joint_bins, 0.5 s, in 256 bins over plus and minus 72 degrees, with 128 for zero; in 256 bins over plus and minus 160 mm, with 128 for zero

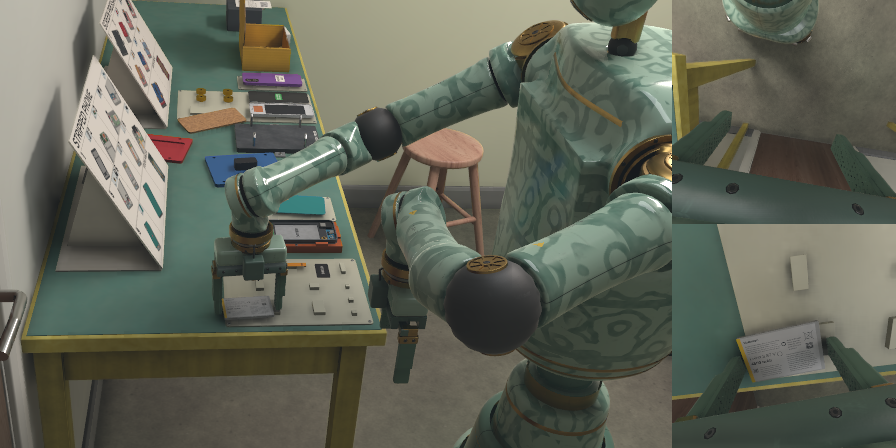R joints 60 14 -65 66 87 -107 -19, 534 -105 20, -1 0 -100, -99 -13 1, 90. L joints 91 37 -106 127 103 -93 121, 336 126 118, 0 1 -100, 0 100 1, 110. Torso joints 368. Base. Camera 581 1031 859, -14 -85 -51, -99 10 9

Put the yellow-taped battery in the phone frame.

129 130 128 133 132 123 132 186 128 128 128 128 128 128 128 255 128 128 128 128
